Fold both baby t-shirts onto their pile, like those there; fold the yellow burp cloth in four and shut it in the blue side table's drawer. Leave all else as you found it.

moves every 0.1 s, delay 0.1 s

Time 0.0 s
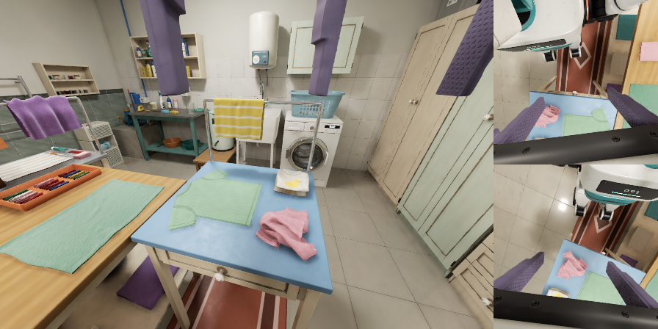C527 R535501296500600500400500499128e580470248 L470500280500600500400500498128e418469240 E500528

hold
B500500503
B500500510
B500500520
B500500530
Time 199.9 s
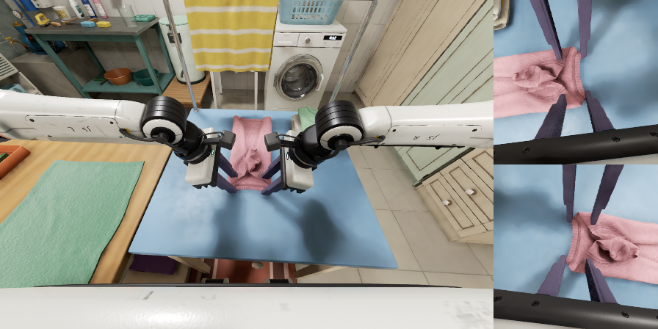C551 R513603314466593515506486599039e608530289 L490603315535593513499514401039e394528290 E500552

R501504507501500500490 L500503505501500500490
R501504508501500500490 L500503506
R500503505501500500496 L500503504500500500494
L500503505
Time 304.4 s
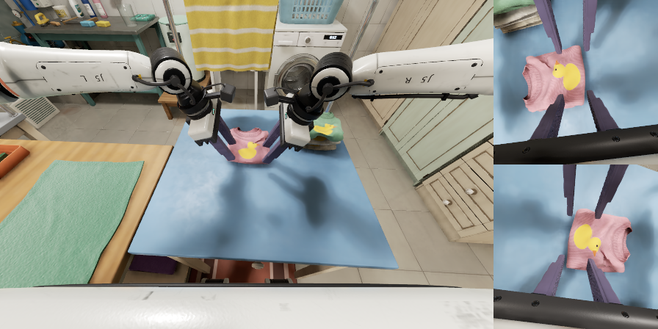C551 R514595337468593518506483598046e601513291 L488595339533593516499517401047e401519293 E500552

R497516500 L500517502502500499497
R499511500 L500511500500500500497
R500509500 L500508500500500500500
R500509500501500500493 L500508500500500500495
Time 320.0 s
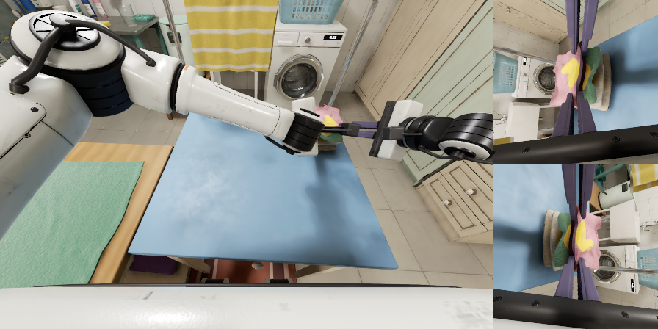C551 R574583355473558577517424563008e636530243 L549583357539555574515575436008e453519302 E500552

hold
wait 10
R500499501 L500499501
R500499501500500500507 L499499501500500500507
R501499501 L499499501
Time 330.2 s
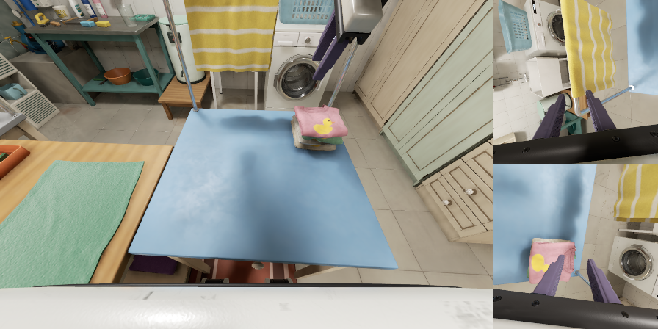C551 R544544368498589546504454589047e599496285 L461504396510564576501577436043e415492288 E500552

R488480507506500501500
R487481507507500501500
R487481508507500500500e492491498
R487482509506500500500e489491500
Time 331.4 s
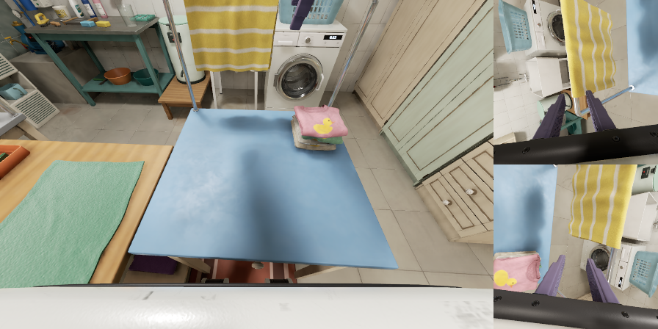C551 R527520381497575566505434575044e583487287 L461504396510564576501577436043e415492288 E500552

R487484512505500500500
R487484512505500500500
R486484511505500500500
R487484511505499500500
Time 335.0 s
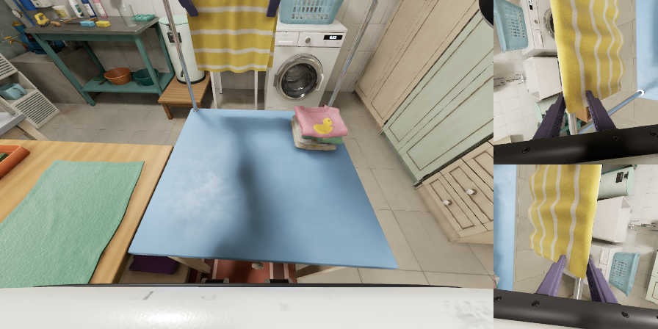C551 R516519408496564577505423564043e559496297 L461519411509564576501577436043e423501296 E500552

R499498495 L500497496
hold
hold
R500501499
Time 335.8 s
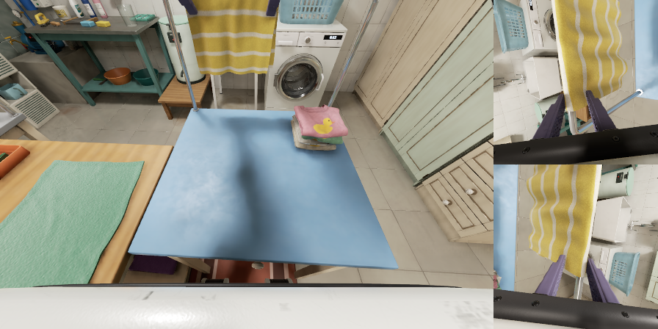C551 R516518407496564577505423564044e560495296 L461518410510564576501577436043e422500295 E500552

hold
hold
hold
hold
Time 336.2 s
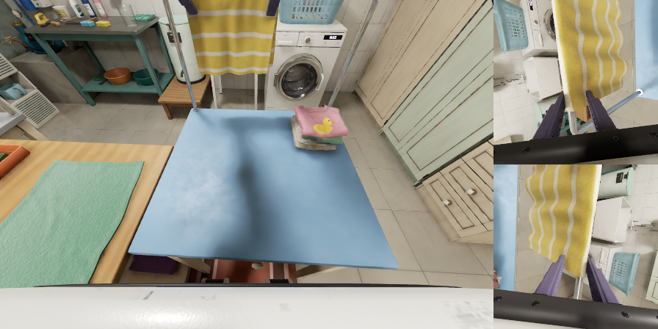C551 R516518407496564577505423564043e560495296 L461518410510564576501577436043e422500295 E500552

hold
hold
hold
hold
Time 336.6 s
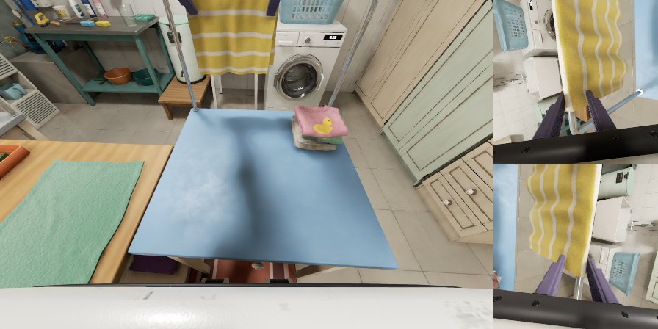C551 R516518407496564577505423564043e560495296 L461518410510564576501577436043e422500295 E500552

hold
hold
hold
hold
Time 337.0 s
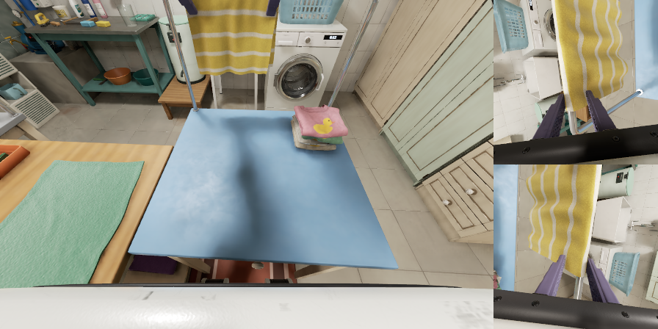C551 R516518407496564577505423564043e560495296 L461518410510564576501577436043e422500295 E500552

R500500500499500499497 L500499501500500501497
R500499501 L500498502
R500498502500500500497 L500497502500500500500
R500497502500500501497 L500497502
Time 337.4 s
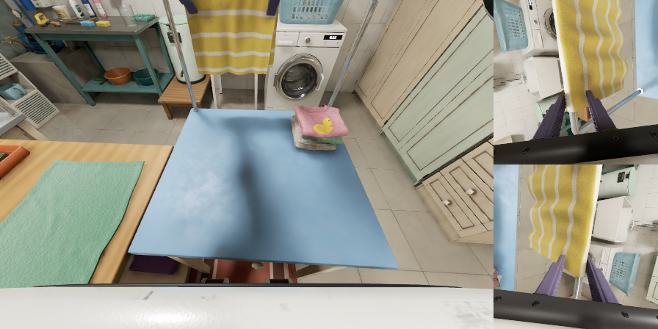C551 R516518407497564577505424564041e559495296 L461518410509564576500577436040e423500295 E500552

R500497502500500500497 L500497502500500500497
R500497502 L500498502
R500498503500500500497 L501498502500500500497
R500498502 L500498502
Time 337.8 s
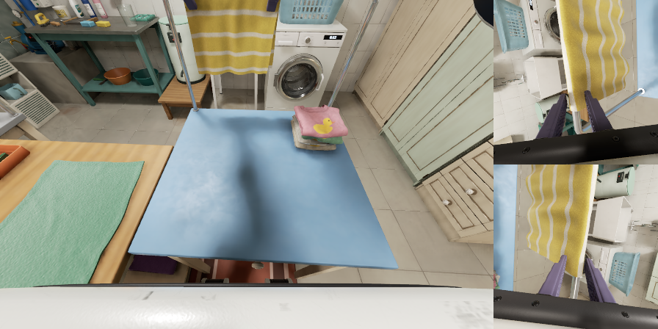C551 R516516408497564577505423564034e557496296 L461516411509564576500577436034e425499296 E500552

R500499501500501500497 L500499501500500500497
R500499501
R500499501501500500497 L500500500500500500497
R501500500
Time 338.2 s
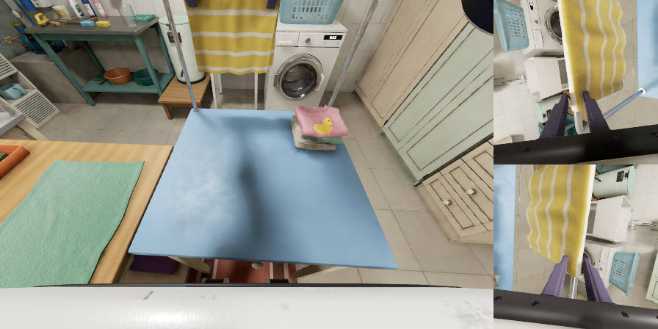C551 R516516409497564577505424564028e555496296 L462516411509564576500577436028e426499296 E500552

R501499500500500500497 L500499500500500500497
hold
R499500500500500500497 L500499500500500500497
hold
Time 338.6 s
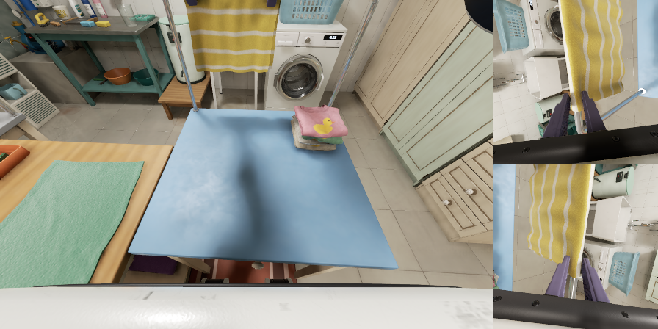C551 R516516409497564577505423564022e556496296 L461516411509564576500576436022e426499296 E500552

R501500500500500500497 L500500500500500500497
hold
R500501500500500500497 L500499501500500500497
hold
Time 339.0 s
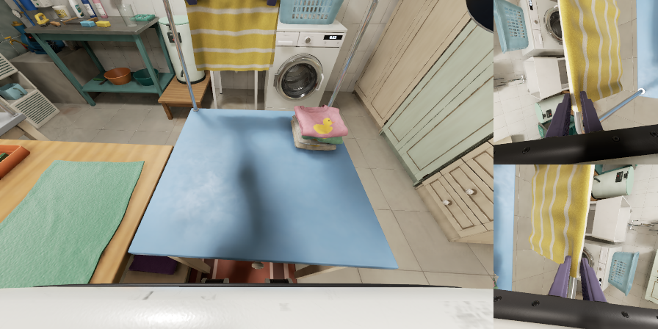C551 R516516409497564577505423564019e556496296 L462516411509564576500576435019e426499296 E500552

hold
L500499501501499499496
R500501499499500500497
hold
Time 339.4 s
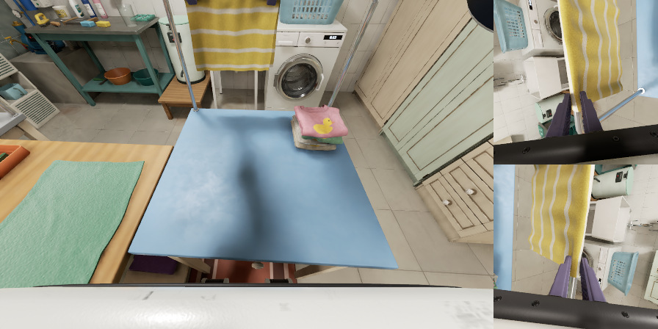C551 R516516409497563577505423564019e556496296 L462516411509564576500576435019e427499296 E500552

R500500499500500501497 L500498501
L500498500
hold
R500499498499501500500 L500497500
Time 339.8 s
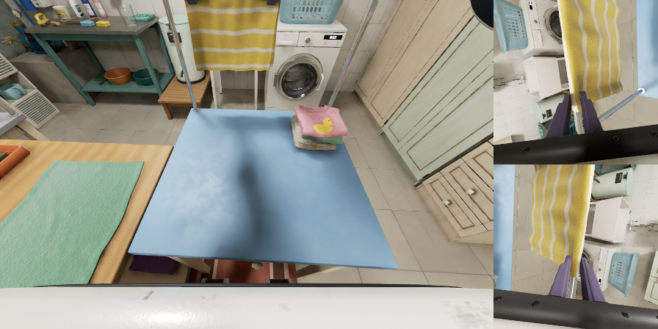C551 R516516409496563577505423564019e557496296 L462516411509564576500576435019e426499296 E500552

L500497499
R500498497 L500496498
R500498496
R500497496 L500495497
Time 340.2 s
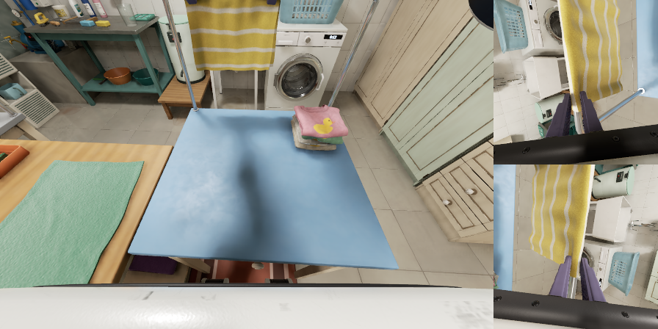C551 R516515408497564577505423564019e556496296 L462516411509564576500576435019e426499295 E500552

R500497495 L500494496
R500496495 L500494496
R500496494500500500497 L500494496
R499496494 L500494496
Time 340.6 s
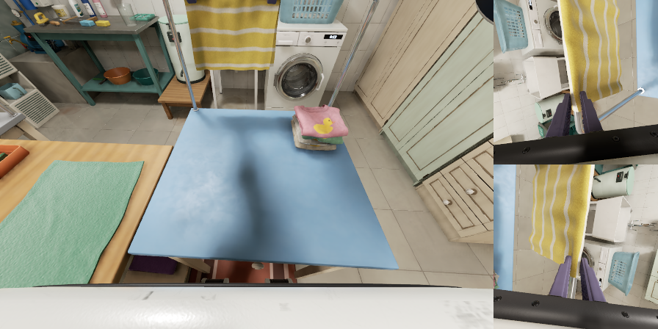C551 R516515408497564577505423564018e557495295 L462515410509565576500576435019e426499295 E500552

R499496495 L500494495
R499496495500500501497 L500494495
R499496494 L500493496
R499497495500500500497 L500495497
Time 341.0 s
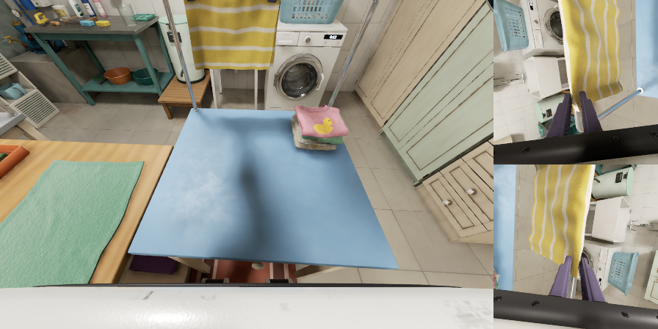C551 R516514407496564577505423564017e558494295 L461514409509564576500576435016e424498295 E500552

R500498498499501500497 L499500498500500500497
R500497497 L499502498
R500495495500500500497 L500498496
R501495495 L500496494
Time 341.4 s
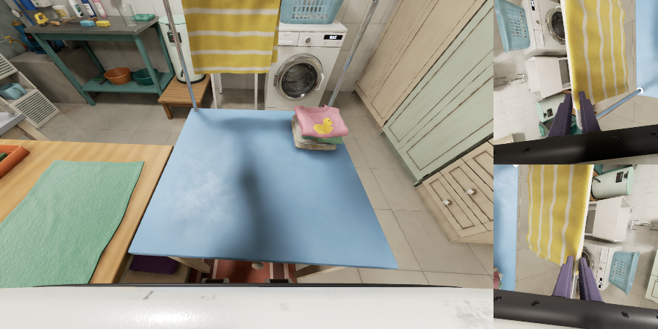C551 R515513405497564577506424564009e558493295 L461512408509564576501577436013e423497294 E500552

R500496495500500500497 L500497495500500500497
R499497496 L500498497
R500498499500500500497 L500499498500500500497
hold
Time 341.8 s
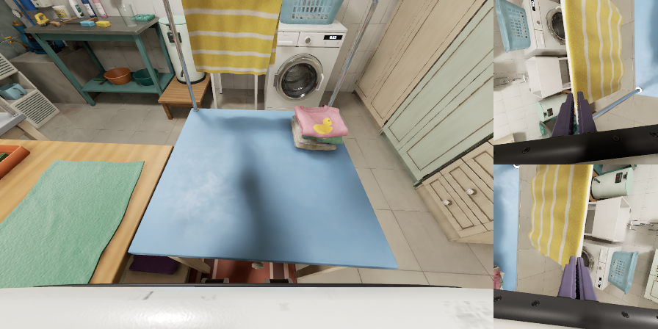C551 R515511403497564577505423564000e560492294 L461511406509564577501577436000e422496293 E500552

hold
R500500500 L500500500
hold
hold
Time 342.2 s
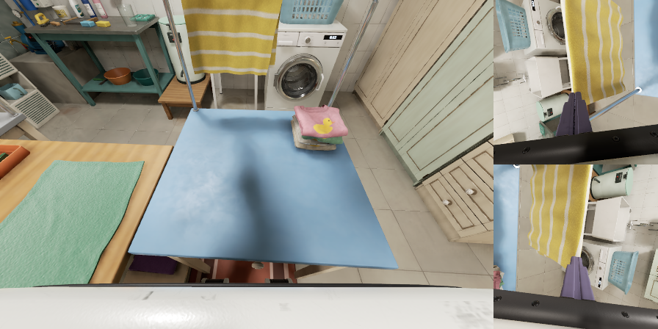C551 R516511403497564577505423564000e560492294 L461511406509564577501577436000e421496293 E500552

hold
hold
hold
hold
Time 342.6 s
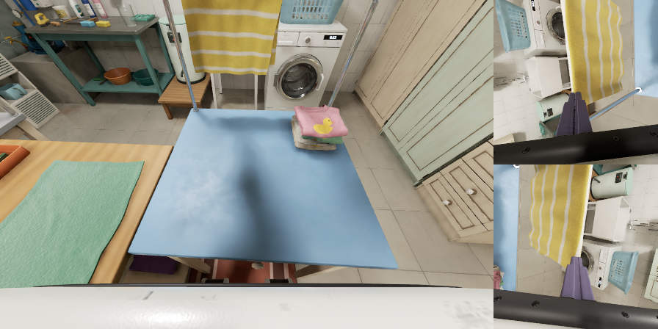C551 R516511403497564577505423564000e560492294 L461511406509564577501577436000e421496293 E500552

hold
hold
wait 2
R500500501500500500540 L499500500500500500540
R501500501500500500520 L499501500500500500520
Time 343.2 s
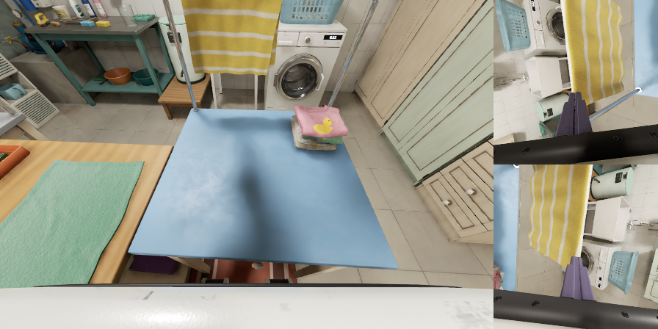C551 R516511403497564577505423564000e560492294 L461511406509564577501577436000e421496293 E500552

L499501501
L499500501
hold
hold
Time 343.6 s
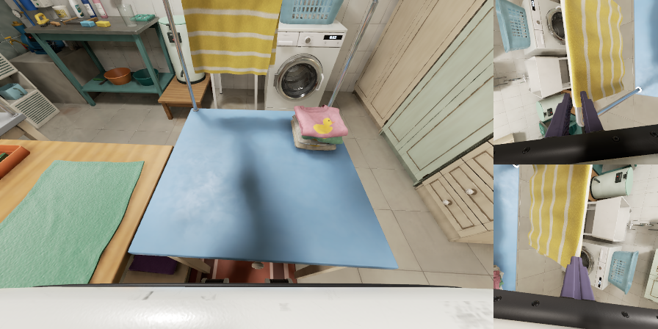C551 R516511403497564577505423564000e560492294 L461511406509564577501577436020e421496293 E500552

hold
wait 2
R500500500500500500520 L500500500500500500520
hold
R500501502500500500521 L499501501499500500521
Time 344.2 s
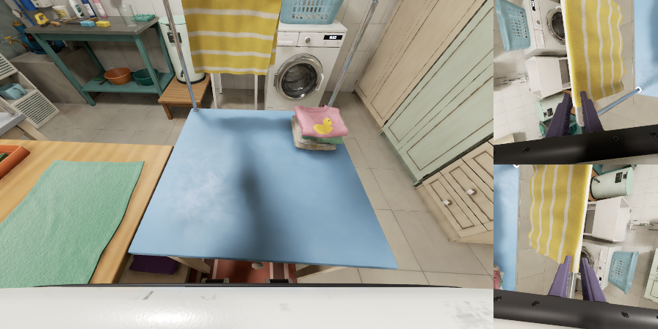C551 R516511403497564577505423564020e560492294 L461511406509564577501577436020e421496293 E500552

R500505506 L499505504
R500509509 L500509509500500500522
R501511511 L500511511
R501510510 L501511510
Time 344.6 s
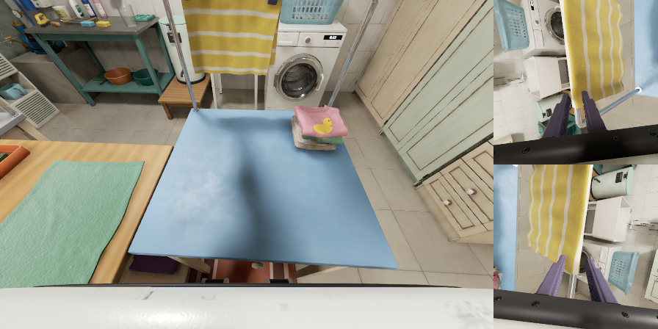C551 R516513406497564577505423564041e558494295 L461513408509564576501576435037e423498294 E500552

R500508509 L500509510
R500507508 L500508510
R501507507 L501509509
R500507507 L501508509
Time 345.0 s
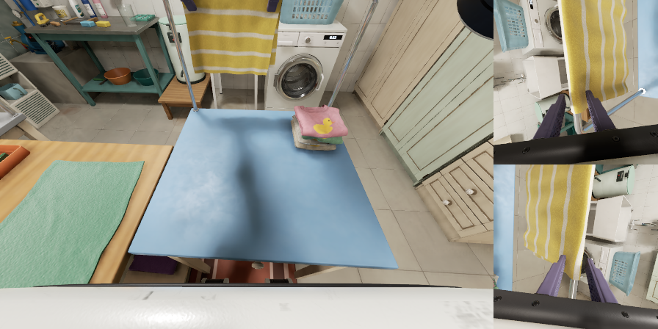C551 R516517410497564577505424564041e555497297 L461517413509564576501576435042e427500297 E500552

R500507508 L501507510
R501506507 L500508509
R500504504 L500507504
L500504499
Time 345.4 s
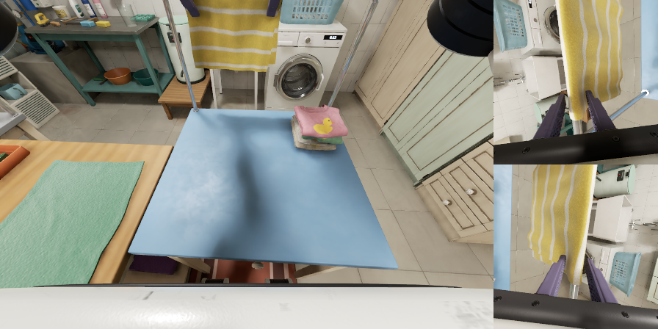C551 R516520413497564577505424564041e552500298 L461521417509564576501576435042e431503298 E500552

L499503497
L499503497
L500501497
L500498496
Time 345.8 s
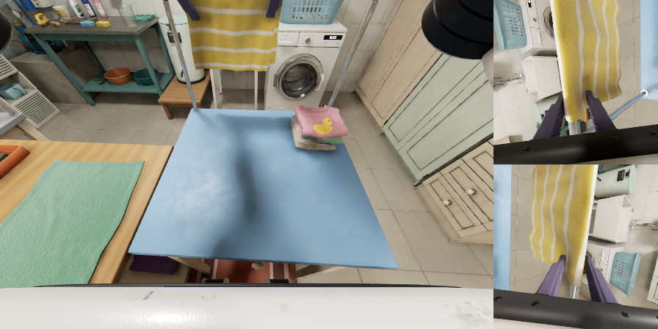C551 R516520413497564577505423564041e551500298 L461523416509564576501576436042e428503298 E500552

R500499499 L500497496
R500499499500500500495 L500497497500500500495
L500497499
R501499501 L500497502
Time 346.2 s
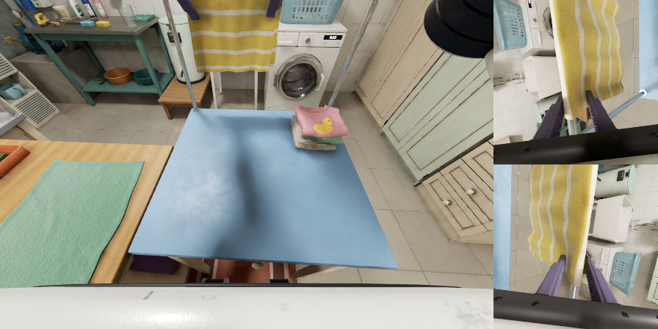C551 R516520413497564577505423564041e551500298 L461522414509564576501577436042e426503297 E500552

L501496503
R499500501500500500495 L501497503
R500499501 L500497503500500500495
R500499501500500500495 L500497502
